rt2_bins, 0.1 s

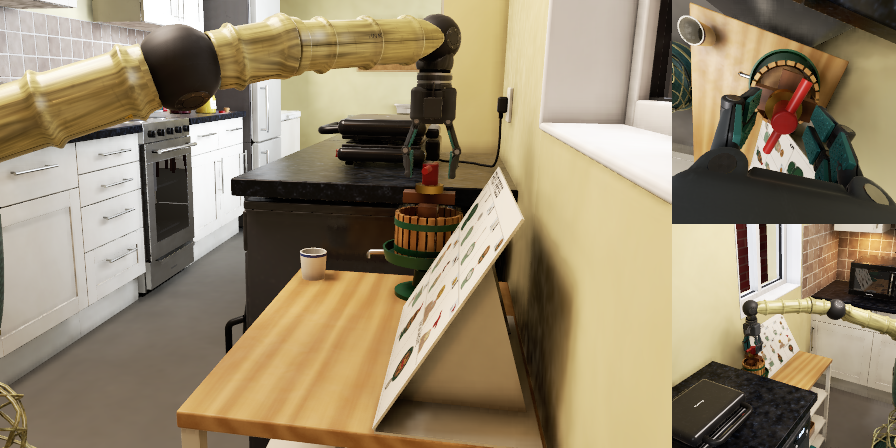R 942 171 246, 0 -1 -100, 98 -18 0, 66. Camera 760 -982 400, 1 98 -22, 100 0 1

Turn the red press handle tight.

0 128 128 128 127 129 128 196
